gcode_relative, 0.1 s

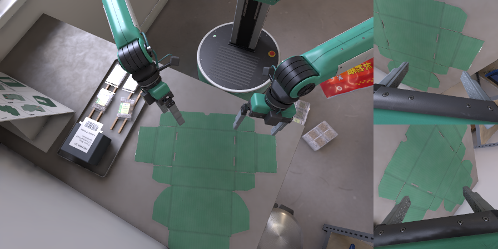R 775 -49 936, 30 55 -78, 31 72 62, 110. L 719 206 943, 36 -11 -93, -29 93 -22, 110. Base. Camera 967 138 1588, -26 -19 -95, -41 91 -7

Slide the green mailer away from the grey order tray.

T1 G91 G1 X7.0 Y-1.5 Z1.0 A-7.0 B-2.7 C4.5 S110.0
T2 G91 G1 X8.1 Y-7.9 Z-8.7 A3.4 B-0.4 C-1.9 S75.0
